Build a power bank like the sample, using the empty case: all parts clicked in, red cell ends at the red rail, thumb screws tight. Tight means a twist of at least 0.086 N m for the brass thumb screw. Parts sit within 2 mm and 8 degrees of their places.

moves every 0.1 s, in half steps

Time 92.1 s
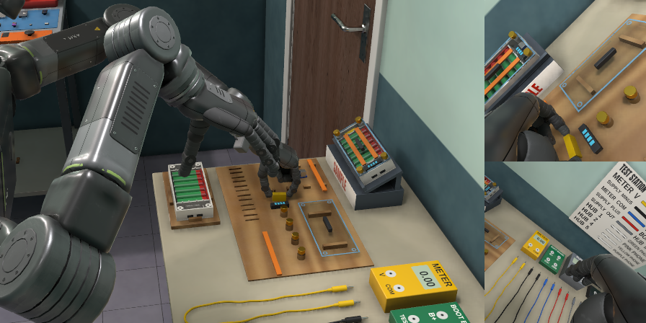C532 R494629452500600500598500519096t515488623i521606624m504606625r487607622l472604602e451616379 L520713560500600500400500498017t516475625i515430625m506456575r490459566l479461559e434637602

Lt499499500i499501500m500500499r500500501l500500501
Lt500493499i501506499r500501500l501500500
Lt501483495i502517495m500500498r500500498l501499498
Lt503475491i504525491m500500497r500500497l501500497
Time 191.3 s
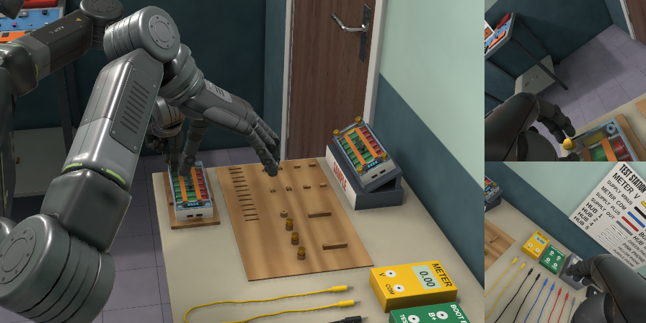C532 R493629452500600500598500519096t515488623i521606624m504606625r487607622l472604602e451616379 L460706581501600501529500404019t515470624i524436626m506436625r490460566l479461560e420635613

Lt500496500i500505500m500505500
Li500505500
Lt500496500i500504500m500505500
Lt500498499i500502499m500501499
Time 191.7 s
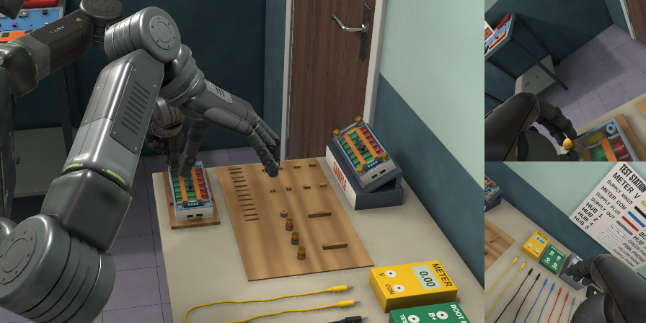C532 R494629452500600500598500519096t515488623i521606624m504606625r487607622l472604602e451616379 L460706581500600500529500404011t515467624i524440626m506440626r490460566l479461560e420635613

Lt501488496i499507497m500506497r500500498l500500498
Lt503478491i498512495m500511494r500500497l500500497
Lt504469485i497516493m499515492r500500497l501500497
L498496500500504500500t505467483i496517492m499516491r500500497l501499497
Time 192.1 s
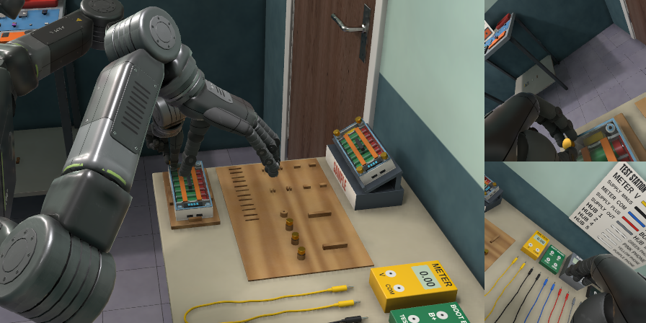C532 R494629452500600500598500519096t515488623i521606624m504606625r487607622l472604602e451616379 L460706581500600500528500404005t515462623i524443624m505442624r490460563l479461557e420635613

L496496502498540500500t504470485i496516493m499516492r500500497e480488510
L496496502498586502500t503471486m500515493r500500497l500500498
L494496502498620502500t503473487i498515494m500513494r500500497l500500498
L494496502498632500500t502475489i498513495m500511495l500500498e389496548
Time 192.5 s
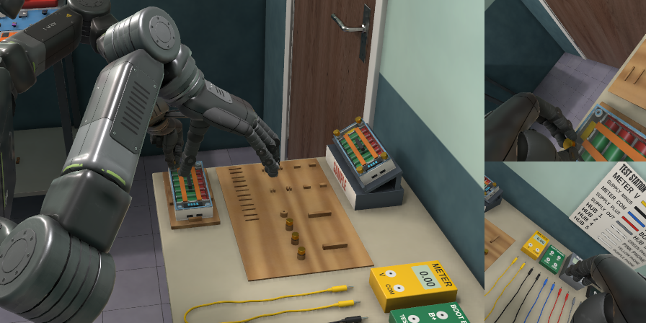C532 R493629452500600500598500519096t515488623i521606624m504606625r487607622l472604602e451616379 L459706581499600499471499404005t517463623i524443625m507443624r490460559l479460554e412633618

L496496502498632498500t501478491i498511496m498510495r500499497l500499498
L496496500500630498500t499482493i498510497m499507497l500499498
L496496502500620498500t498486494i498508497m500505497
L496496502500608498500t498488496m500504498r500499499l500499499
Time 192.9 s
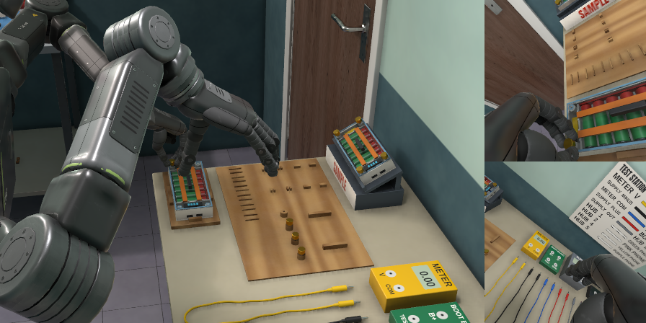C532 R493629452500600500598500519096t515488623i521606624m504606625r487607622l472604602e451616379 L459706582498600500414498449005t517463623i524442625m506443624r490459557l478459552e386636626

L498498502498600498500t498490496i498507498
L498498502498592498500t498487495i498509497m500506497r499498499
L498498502498586498500t499485494i498510496
L498498502498580498500t499483494i498511496m500508497
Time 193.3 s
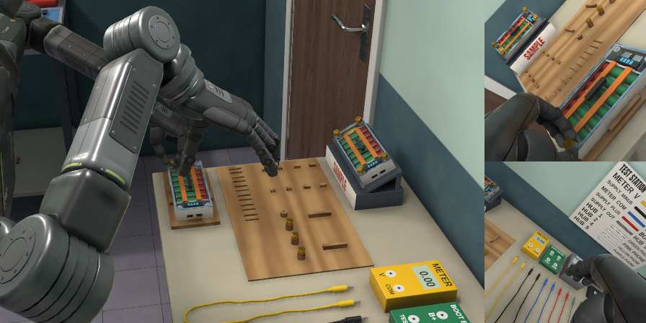C532 R493629452500600500598500519096t515488623i521606624m504606625r487607622l472604602e451616379 L459706582499600500400499510006t516463623i524442625m506442624r490457556l478458551e370641626

L498498502498578500500t499482493i498512496m500509496
L498498502498576500500t499480492
L500498502498578500500t499482492i497512495
L500498502498580500500t499485494i497510496m499508496
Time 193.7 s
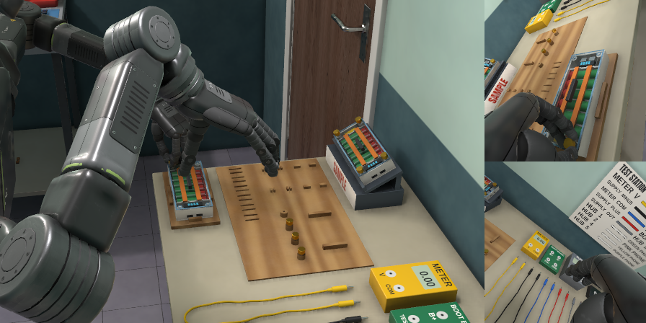C532 R493629452500600500598500519096t515488623i521606624m504606625r487607622l472604602e451616379 L459706582499600501419499558005t516462623i524442625m507442625r490457556l478458551e370641626

L500498502498586500500t499487495i498509497m499507497
L500498502498594500500i498510496
L500498502498604502500
L502498502498618502500t498488496e612480488
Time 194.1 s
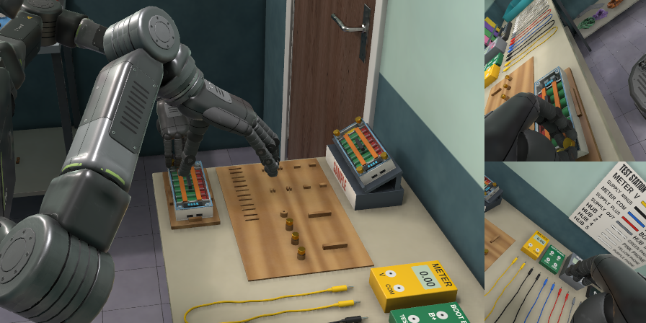C532 R493629452500600500598500519096t515488623i521606624m504606625r487607622l472604602e451616379 L459706583500600500477500597005t515462623i524442625m505442625r490457556l478458551e382639626

L502498500498628502500t499488495
L502496500498634500500t499486494m500508496e624482470
L502498500498634500500
L502496500500632502500t501484494i497510496m500509496e607486458
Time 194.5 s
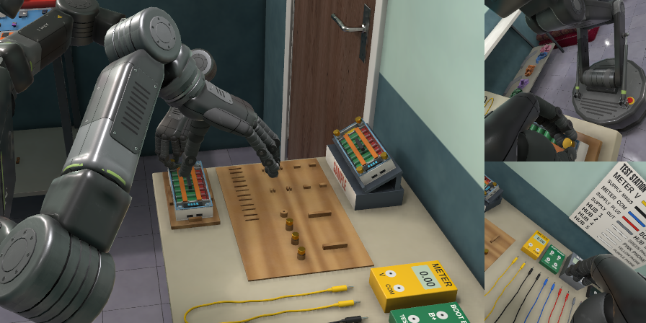C532 R494629452500600500598500519096t515488623i521606624m504606625r487607622l472604602e451616379 L460706583500600499560501580005t514462623i524442625m505442625r490457556l478458551e405636621

L500496498502632502500t502482493i497512496m500511495
L500496498502634500500t502481492i497513495e579484457
L500498498500632500500
L498496498500632500500t501484494i498510496m500509496e546484469
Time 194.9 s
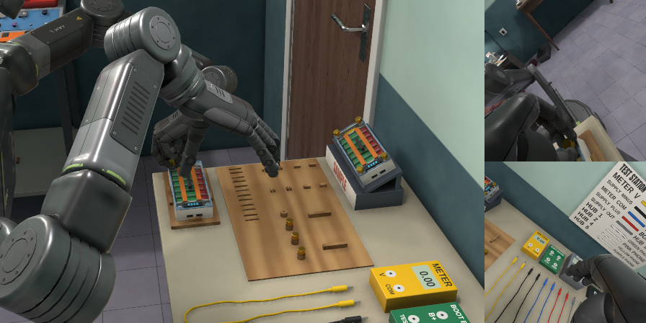C532 R494629452500600500598500519096t515488623i521606624m504606625r487607622l472604602e451616379 L460706582500600499599500514005t514462623i523443625m505442625r490457556l478458551e420634613

L498496498500606500500
L498496500500560500500
Lt502484494i498509497m500508496
Lt502485495
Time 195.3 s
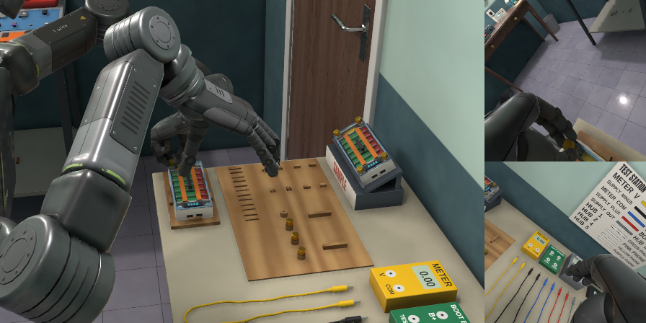C532 R493629452500600500598500519096t515488623i521606624m504606625r487607622l472604602e451616379 L460706582499600499594500466006t514463623i523443625m505442625r490457556l478458551e424632611

Lt502486495i499508497m500507497
Lt501489497i499506498m500505498
L498498500500492500500t500496499i499502499m500502499
L498496500500480500500t500500499i499499500m500499500
L496496500500442500500t500501500i500499500m500499500e490506508
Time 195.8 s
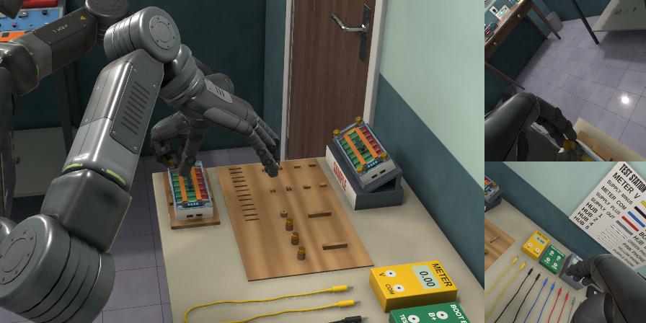C532 R493629452500600500598500519096t515488623i521606624m504606625r487607622l472604602e451616379 L460706582499600499596500471008t514465624i523442625m505441625r490457556l478458551e424633611

L496496502500400500500t500501500i500498500m500498500
L496496502500376500500t500502500i500498500m500498500e460510527
L496498502500370500500t500503500i500497500m500497500
L498498502500368500500
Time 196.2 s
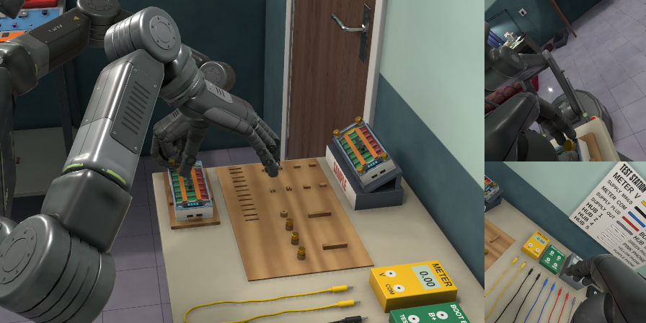C532 R494629452500600500598500519096t515488623i521606624m504606625r487607622l472604602e451616379 L459705582500600500594500533012t513467624i523440625m505439625r490457556l478458551e416634616

L496498502500368500500t501502500i500497500r500500503l500501501e413508541
L496498502500368500500m501499500r500501504l501502505
L494496500500370500500t501501500r500502507l500501504
L494498498500370500500l500501503
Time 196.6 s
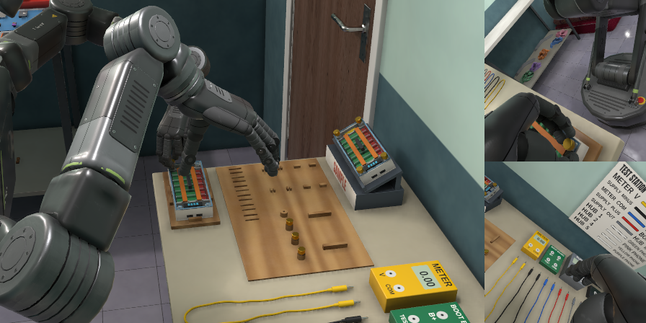C532 R493629452500600500598500519096t515488623i521606624m504606625r487607622l472604602e451616379 L459705583499600500524500597018t514469624i524437625m506437625r490459561l478460555e398636623

L496498498500370498500r500501504l500500502
L496496498500382498500
L496496496498394498500l501500502
L498496496500404498500
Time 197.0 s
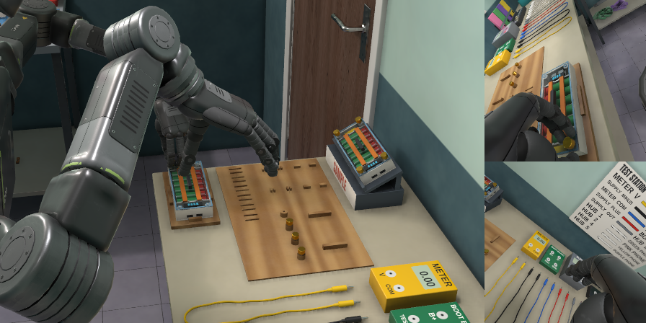C532 R493629452500600500598500519096t515488623i521606624m504606625r487607622l472604602e451616379 L458705583498600500447499585018t514469624i524436625m506436625r490460565l478460557e377640626

L498498494500410498500
L498498494500416498500l500500501
L498498496500420500500
L500498496500422500500r500500501
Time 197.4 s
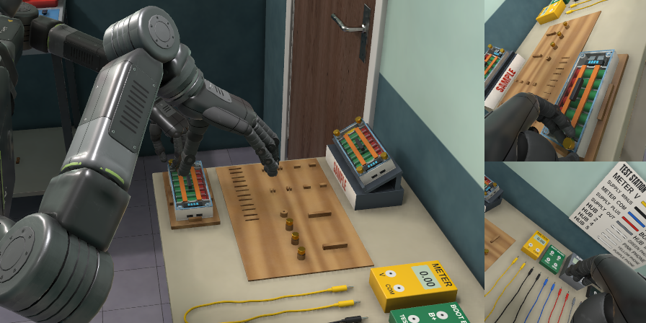C532 R493629452500600500598500519096t515488623i521606624m504606625r487607622l472604602e451616379 L458705582499600499409499542018t514469624i524436625m506436625r490460565l478461558e368642626

L500498496500420500500
L500498496500420500500
L502496498502414500500
L502496498502406500500
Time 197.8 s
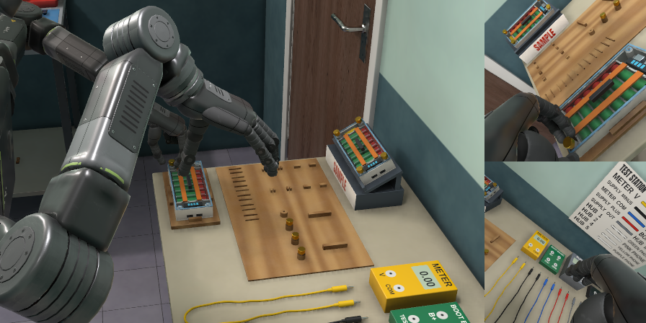C532 R493629452500600500598500519096t515488623i521606624m504606625r487607622l472604602e451616379 L458705582499600499401499489018t514469624i524436625m506436625r490460566l478461559e372641626

L502496498502398500500e602484499
L502498498500384500500
L504498500502376502500
L504500498502368502500e657492460
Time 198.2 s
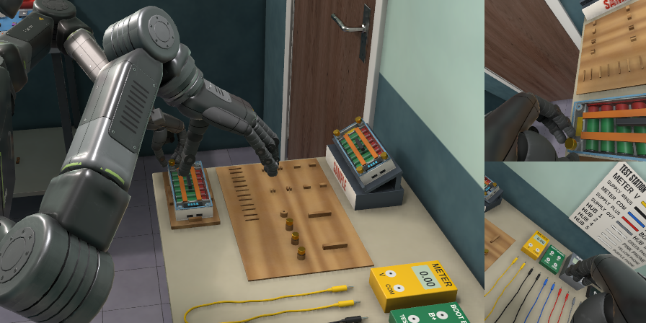C532 R493629452500600500598500519096t515488623i521606624m504606625r487607622l472604602e451616379 L458705582500600498434499425018t514469624i524436625m506436625r490460566l478461559e394639624

L504500498502368502500l501500501
L502500498502368504500e621484446
L500502498502380504500t501501501e595462449
L498498498502420504500
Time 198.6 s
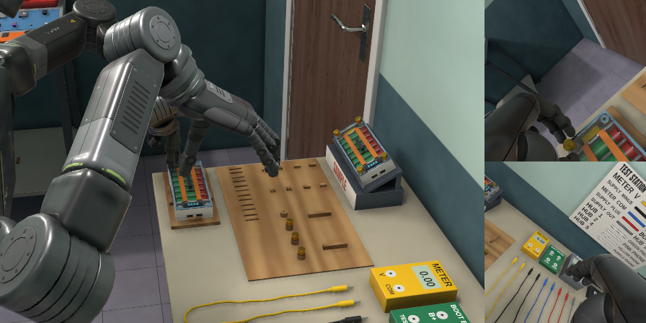C532 R494629452500600500598500519096t515488623i521606624m504606625r487607622l472604602e451616379 L459706581500600499513499401019t515470624i524436625m506436625r490460566l479461560e417636615

hold
L496498500500492502500
hold
Lt500498500
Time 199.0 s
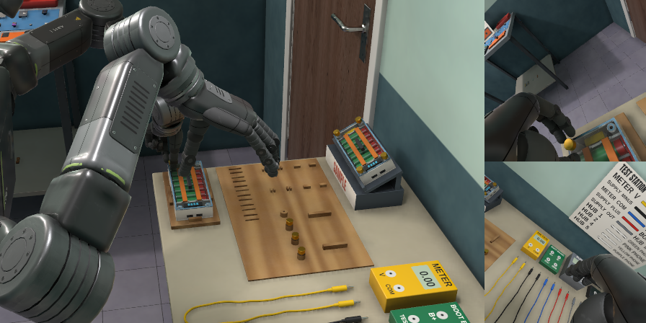C532 R493629452500600500598500519096t515488623i521606624m504606625r487607622l472604602e451616379 L459706581500600500528500404019t515471625i524436625m506436625r490460566l479461560e420634614

Lt500494500i500505500m500505500
hold
Li500505500m500505500
Lt500494498i500502499m500502499
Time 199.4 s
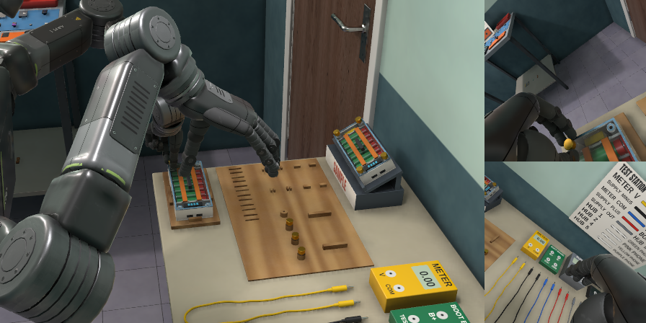C532 R494629452500600500598500519096t515488623i521606624m504606625r487607622l472604602e451616379 L459706581499600500528500404011t515466625i524440626m506440626r490460566l479461560e420634613

L498498500500530500500t501488496i499505498m500505498r500500497l500500498e488488508
L498498502500578498500t501485494i499506497m500506496
L496498502500616498500t501484494i498508497m499507496r500500497l501500497e429486535
L496498502500630498500t501482493i498508497m499508496r500500497
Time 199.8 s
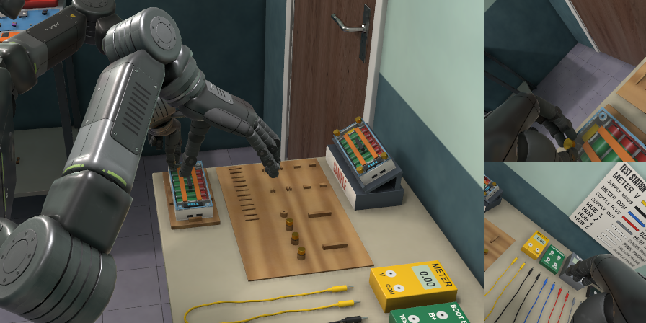C532 R494629452500600500598500519096t515488623i521606624m504606625r487607622l472604602e451616379 L459706581500600499486499401007t516463624i524442625m506442624r490460563l479460557e413632617

L496496502500630500500t502477490i498511496m499509496l501500498
L494496502500630500500t502475488i498512495m500510495r500500497l500500498
L496496502500624498500t502474488i498513495m500511495l500500498
L496496502500612496500t502475489r500499497l500500498
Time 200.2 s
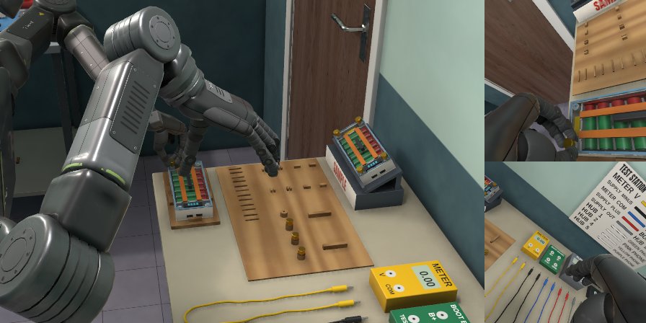C532 R493629452500600500598500519096t515488623i521606624m504606625r487607622l472604602e451616379 L459706581498600500422499438005t516462623i523441625m506443624r490460560l479460555e387636626

L498496504500602498500t501477490m500510495r500499497l500499498
L498496502498592498500t501478491i498512496m500509496l500499498
L500498502498586498500t501480492i498511496r500499498
L498498502498580498500t500482493m499508496l500499499
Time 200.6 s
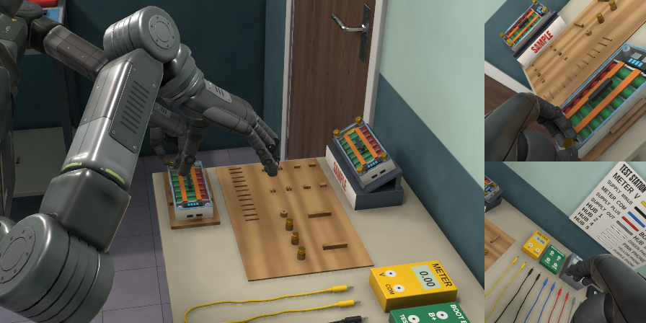C532 R493629452500600500598500519096t515488623i521606624m504606625r487607622l472604602e451616379 L458706582499600500400499507005t516462623i524441625m506442624r490459557l478459552e370641626

L500498502498578500500t500484494i498509497m499507497r500499499l500499499
L500498502498578500500t500486495r500498499
L500498502500578500500t500487495m500506497
L500496502500578498500i498508497
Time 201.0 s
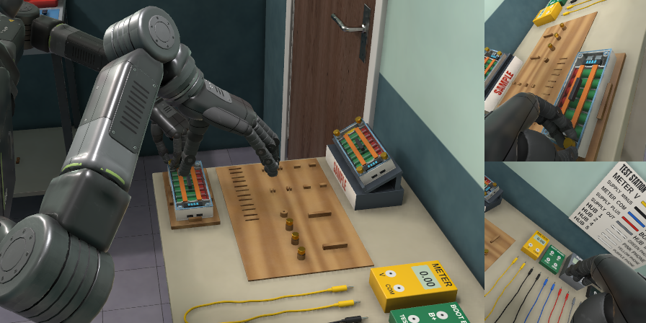C532 R493629452500600500598500519096t515488623i521606624m504606625r487607622l472604602e451616379 L458706582499600500414499551006t516462624i524441625m506442624r490457556l478458551e370641626

L500498502500584500500
L500498502498592500500t500486495i498509497m500507497
L500498502498602502500t500484494i498511496m500508496
L502498500500616502500t501483493m500509496
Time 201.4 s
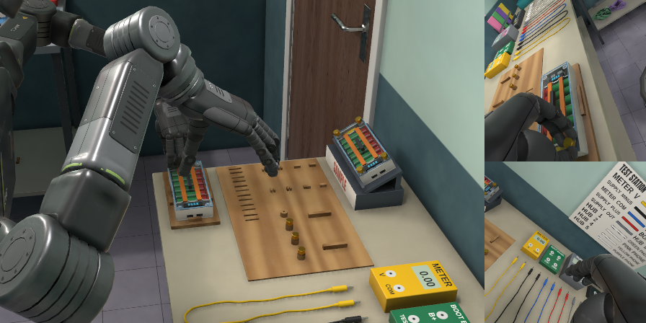C532 R493629452500600500598500519096t515488623i521606624m504606625r487607622l472604602e451616379 L459706583500600500464500593006t515461623i524440625m506441625r490457556l478458551e381639626

L502498500500626502500
L500498500500632500500t501484494
L500498500500634500500
L500498498500634500500e609490460
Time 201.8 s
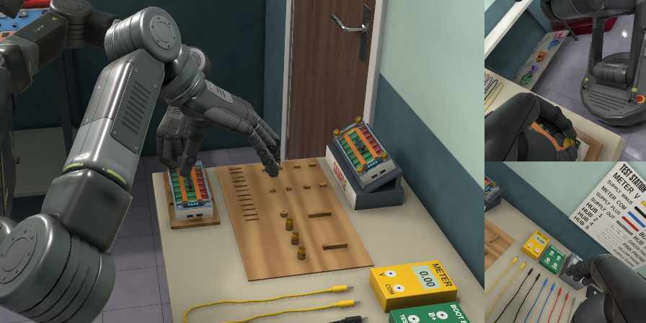C532 R494629452500600500598500519096t515488623i521606624m504606625r487607622l472604602e451616379 L460706583501600500547500588006t515462623i524441625m506441625r490457556l478458551e403638622

L500498498500634502500e599480455
L498496498502632502500
L498498500502632500500e567482461
L498498500500632500500t501485494i498509497m500507497
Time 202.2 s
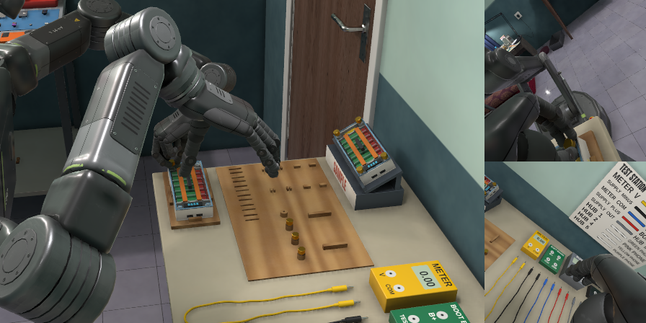C532 R494629452500600500598500519096t515488623i521606624m504606625r487607622l472604602e451616379 L460706582500600500598500518006t515462624i524442625m506442624r490457556l478458551e420635614

L498496500500614500500i498508497
L498496500502570500500
Lt502485494
hold
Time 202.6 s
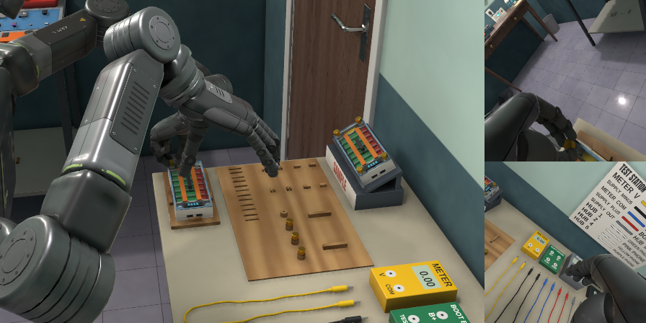C532 R493629452500600500598500519096t515488623i521606624m504606625r487607622l472604602e451616379 L460706582500600500594500466006t514463624i523442625m506442624r490457556l478458551e424634611

L498498502500498500500
Lt502486495i499507498m499506498
L498496502500492500500t501494498i499503499m500502499e502494498
L498496502500484500500t500501500i500499500m500499500
L498496502500448498500t500501500
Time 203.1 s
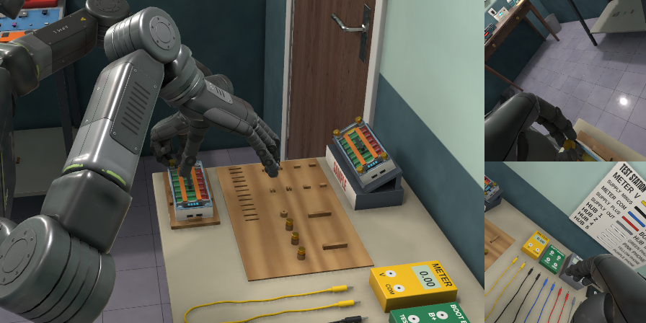C532 R494629452500600500598500519096t515488623i521606624m504606625r487607622l472604602e451616379 L460706582499600500595501469008t514464624i524442625m506441625r490457556l478458551e424633611

L498496502500406498500t500501500i500498500m500498500e476512518
L498496502498376498500t500502500i500497500m500498500
L498496502498368500500t501502500i500497500m500497500e446510533
L496498502498366500500i500499500m500498499
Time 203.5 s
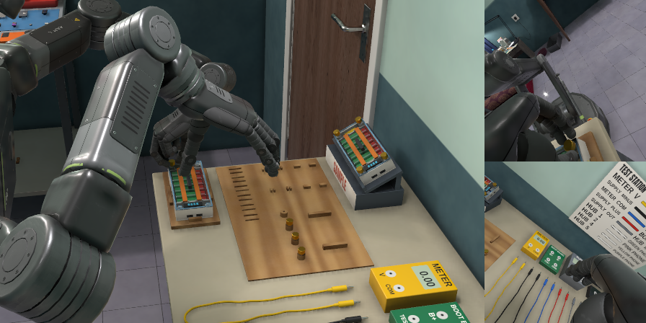C532 R494629452500600500598500519096t515488623i521606624m504606625r487607622l472604602e451616379 L459705582500600500593500537014t514467624i524438625m506438625r490457556l478458551e417636615

L498498502498364500500t500502500m500499500r500501502l500501501e409506543
L496498500498362500500t500502500i500499500r500503503l501502503
L496496500498364498500r500502506l501502505
L496496498500364498500e378510532
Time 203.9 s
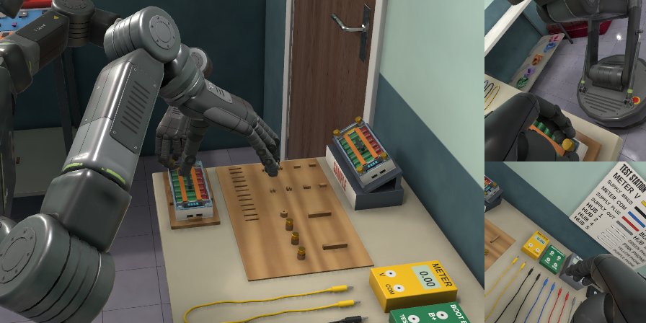C532 R493629452500600500598500519096t515488623i521606624m504606625r487607622l472604602e451616379 L459706583500600501530499595017t514469624i524438625m506437625r490459559l479460554e399637623

L498496498498364498500
L498494498498374498500r500500501l500500501
L498494498496388498500r500500501
L500494496496398498500
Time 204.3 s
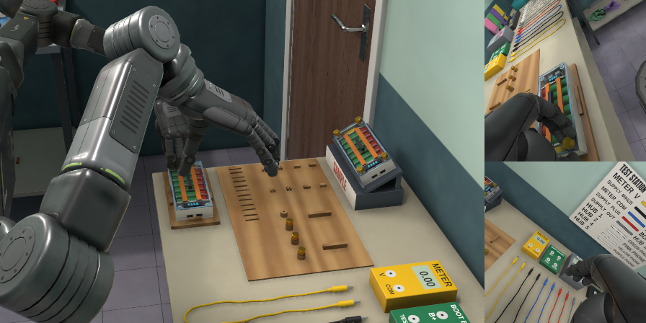C532 R493629452500600500598500519096t515488623i521606624m504606625r487607622l472604602e451616379 L458706583499600501451499587018t514469624i524437625m506436625r490459562l478461557e378640626

L500496496498406498500
L500496496500414498500
L498498496500420500500
L500498496498420500500
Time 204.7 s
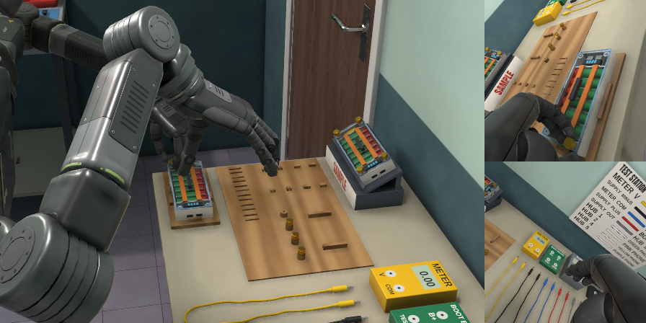C532 R493629452500600500598500519096t515488623i521606624m504606625r487607622l472604602e451616379 L458705582499600500411499545017t514469624i524437625m506437625r490459563l478461557e369642626

L500498496500420500500
L500496498500420498500
L502496498502414498500r500500501l500500501
L502498498500406498500e570486503
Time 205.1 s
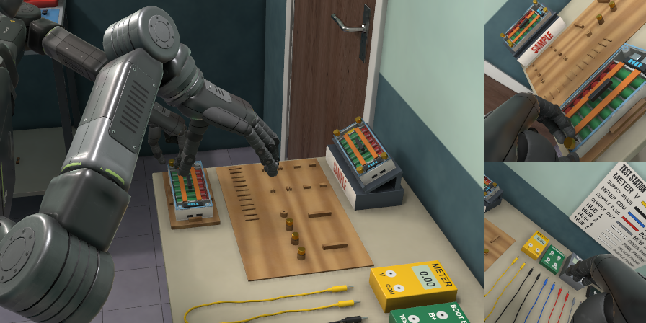C532 R493629452500600500598500519096t515488623i521606624m504606625r487607622l472604602e451616379 L458705582499600500400499493017t514469624i524437625m506437625r490459563l478461557e371642626

L504498496500398500500
L504498498500388500500t501501500m500499500
L504498498502376502500i500499500r500501502l501500501e656480476
L502498498502370502500r500500502
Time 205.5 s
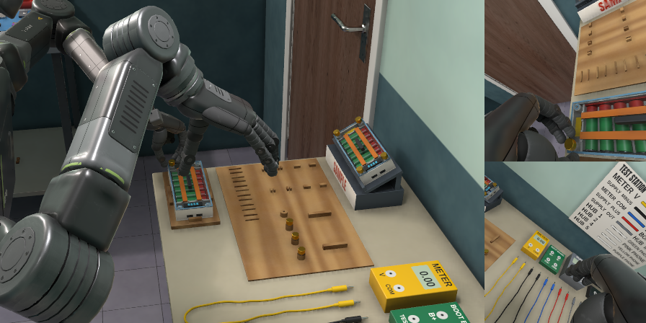C532 R493629452500600500598500519096t515488623i521606624m504606625r487607622l472604602e451616379 L459705581500600498431499427018t515470624i524437625m506436625r490459564l478461558e394638625

L504496498502368502500r500500502l500500502
L502500498502368502500l500500501e617500452
L500502498502372504500e597474451
L498500500502412502500e561466465
